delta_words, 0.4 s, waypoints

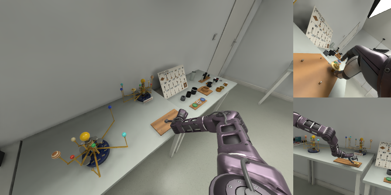R 263 588 519, 32 77 54, 39 -63 67, 22, tips 13 15 104, 13 63 105, 5 37 62, -8 34 56, -18 33 50. Base. Camera 638, 0 63 78, 100 0 0

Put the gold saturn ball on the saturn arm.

R right 5 down 12 away 10 close 1t500500500m500500500r500500500l500500500
